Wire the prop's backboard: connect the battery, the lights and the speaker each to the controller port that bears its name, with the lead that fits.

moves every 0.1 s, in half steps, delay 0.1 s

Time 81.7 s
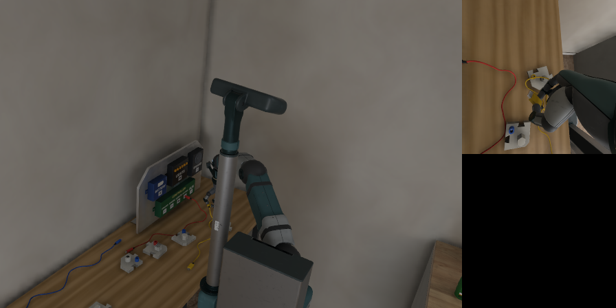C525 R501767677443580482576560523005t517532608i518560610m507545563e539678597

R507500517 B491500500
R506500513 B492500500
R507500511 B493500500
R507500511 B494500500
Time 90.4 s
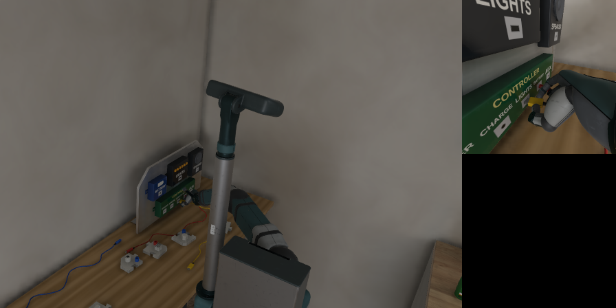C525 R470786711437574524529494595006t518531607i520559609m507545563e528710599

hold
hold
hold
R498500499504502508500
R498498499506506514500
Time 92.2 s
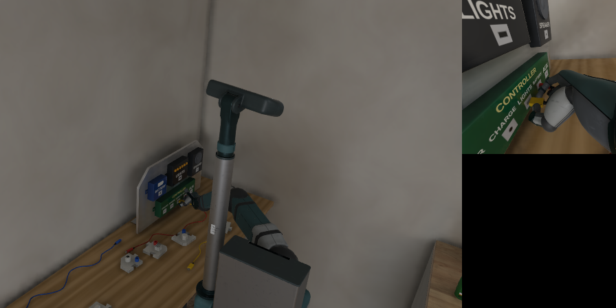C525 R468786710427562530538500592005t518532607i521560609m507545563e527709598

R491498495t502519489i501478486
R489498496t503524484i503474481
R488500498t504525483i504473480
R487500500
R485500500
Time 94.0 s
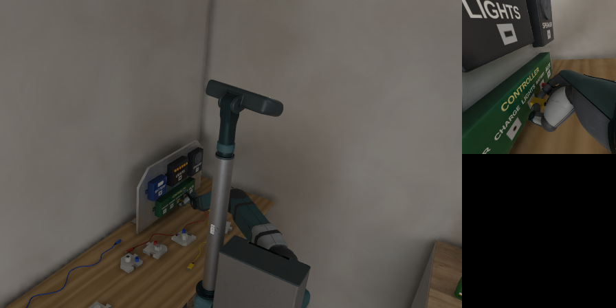C525 R466786710427561530537499593005t518532607i518560610m507545563e527709598

Rt500499500i500501500
R498500493t500496500i500503500
Rt500494500i499504499
Rt499491501i499509498m500499505
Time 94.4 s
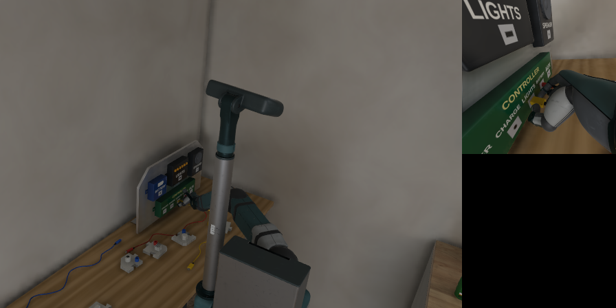C525 R466786709427561530537499593009t518530607i518564610m507545563e526709598

Rt499495500i499508497m500499506
Rt499498499i499505498m500500506
R504498499500500500500t500498499m499500505
R522488490500502500500t500498499m499501505
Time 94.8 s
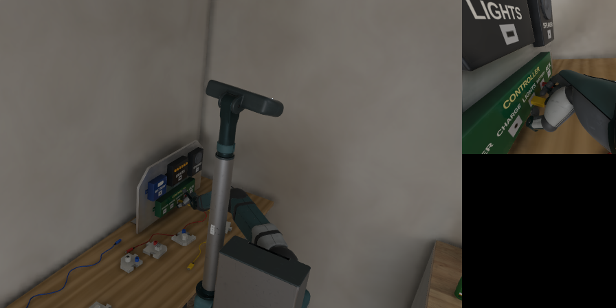C525 R466785709427562530537499593019t517524607i517572607m507544569e526709598

R544478481500504500500m499500505
R564474470500506500500
R573482463500508500500m500499501
R566490465500508500500
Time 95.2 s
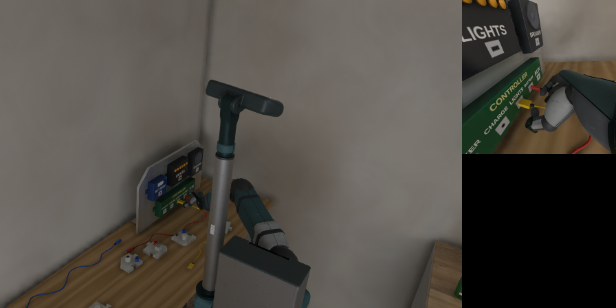C525 R477781704428561533541499591020t517522606i517572607m506544574e529698597

R553494471500506500500
R530496485
hold
hold
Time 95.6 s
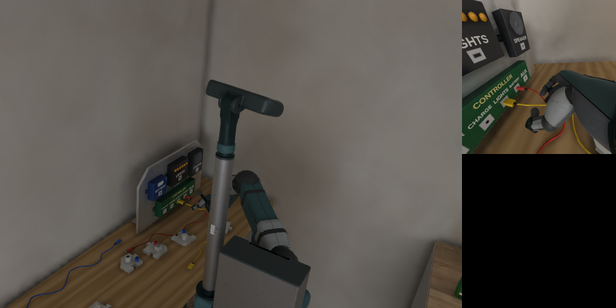C525 R486780699429561535544499590020t517522606i517572607m506543574e534688596

R498500499
R499500496
R500498479499494491500
R501496458500486479500
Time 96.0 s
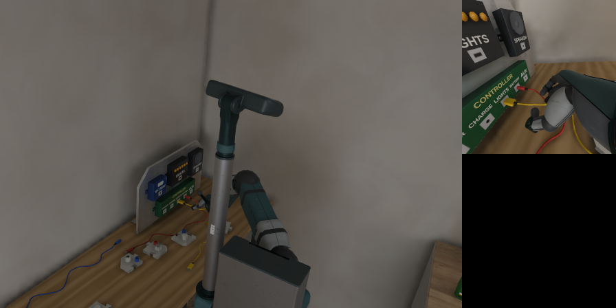C525 R486780699430562535543499590020t517522606i517572607m506543574e534688596

R503496434503478470500
R504494417503474463500
R503494406505468459500
R498496401504464455500
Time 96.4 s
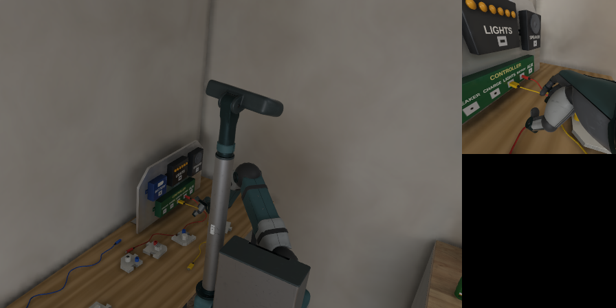C525 R487780684441576526527489596020t517522606i517572607m506543574e534678592

R497498398504462455500
R499500399505462458500
R499502399505460458500
R497506398505458458500
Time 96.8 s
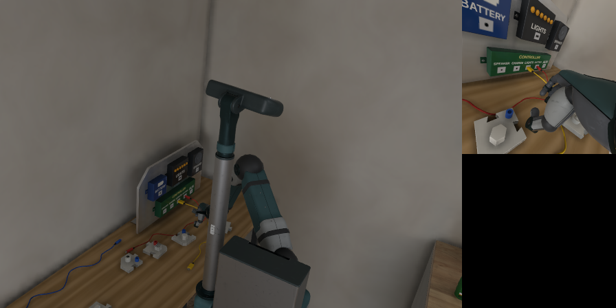C525 R489780662462591517495480598020t517522606i517572607m506543574e533666584

R496510400505458459500
R498514401506456462500
R498518403506456462500
R498520403505454464500
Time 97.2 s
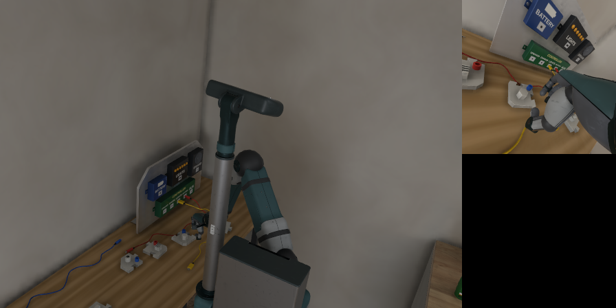C525 R490783641486598513460482590020t517522606i517572607m506543574e532659576

R497520405507454466500
R498520407506454468500
R500520414505456470500
R500518422506460475500
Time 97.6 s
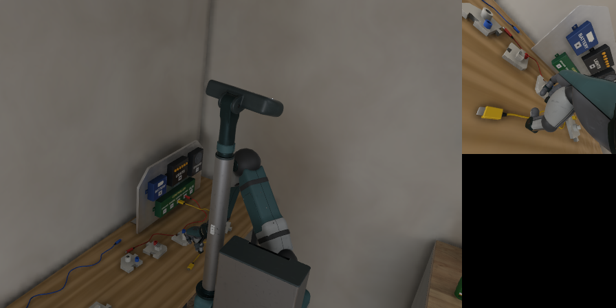C525 R491787622506598517429492570020t517522606i517572607m506543574e529655570

R499514439506468481500
R500510456504478487500
R499506477501488492500
hold
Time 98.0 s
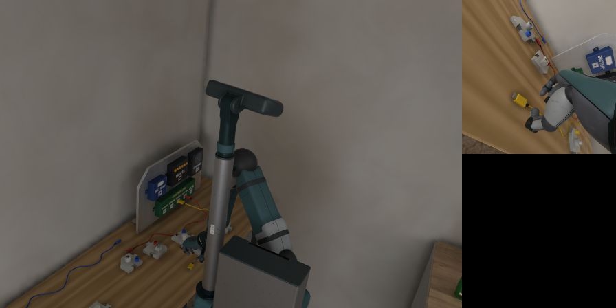C525 R491790611514596524415500553020t517522606i517572607m506543574e526654567

hold
hold
hold
R498512493505492497500
R495524488509486497500
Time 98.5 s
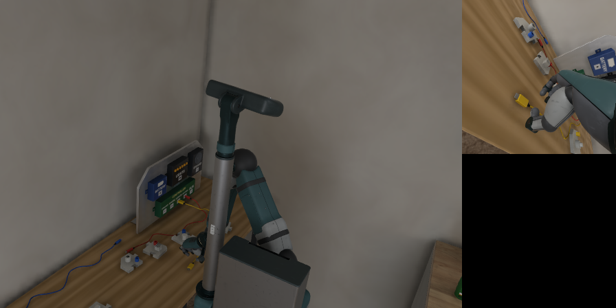C525 R491790610515596523415500553020t517522606i517572607m506543574e525654566

R495534490509486497500
R497536495507490498500
R499532497
R499522497
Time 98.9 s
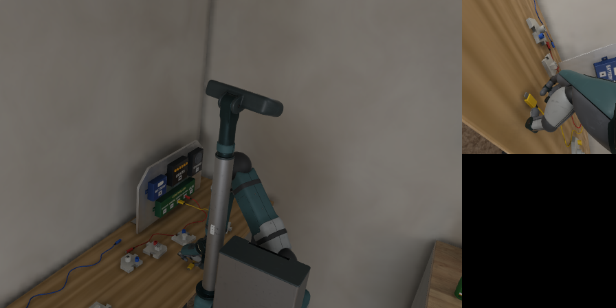C525 R490796609515594530411500545020t517522606i517572607m506543574e521659570

R501512498500500500500
hold
hold
Rt500505500i500495500
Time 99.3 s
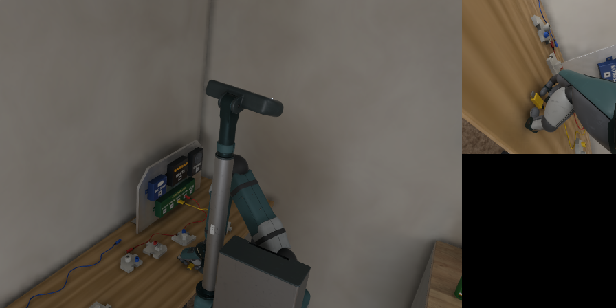C525 R490799609515594531410500544020t517522606i517572607m506543574e519662571

hold
hold
Ri500495500
Rt500501500
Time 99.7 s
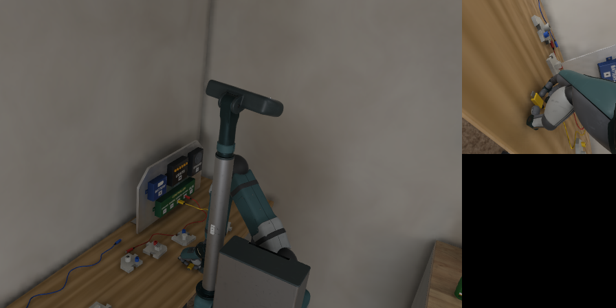C525 R490799609515594531410500544013t517527606i517567607m506543574e519662571

Rt500502500i500495500
Rt500503500i500495500
Rt500503500i500495500
Rt501503500i501495500
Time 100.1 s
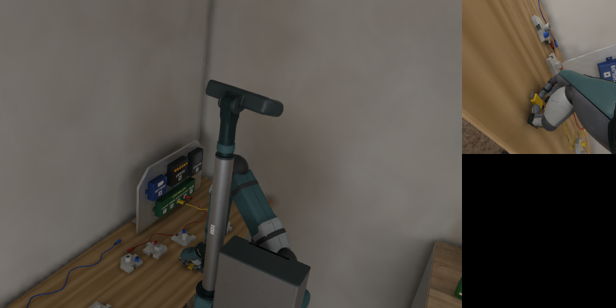C525 R490799609515594531410500544008t517530606i518562608m506543574e519662571

Rt501503498i501496498
R500500500t501512494i502487493m500500498
Rt502521488i504480486m500500497
R500496500t502523486i505478483m500500497
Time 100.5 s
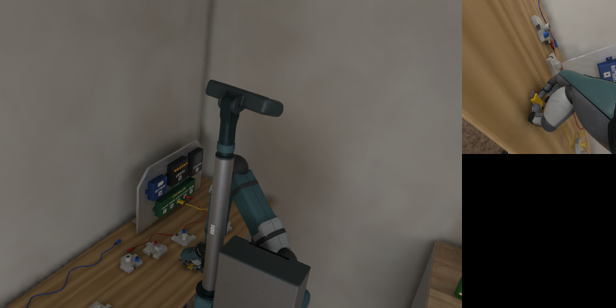C525 R490799609515594531410500544005t518531606i518560608m506543573e519662571

R500474500t503524485i506475482m500500497
R500450500t503525485m500500497
R500440500m500500497
R500446500m500500497
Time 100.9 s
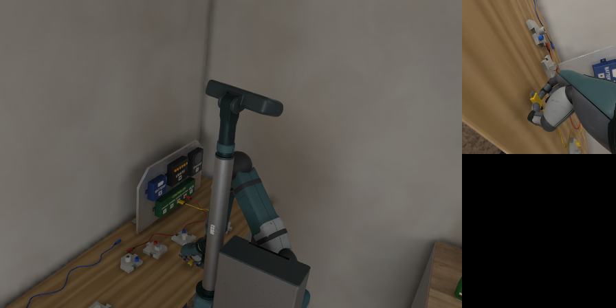C525 R490792609515594531410499544005t519532607i518560609m506543569e522657568

R500468500
Rt501525483m501500497
hold
hold
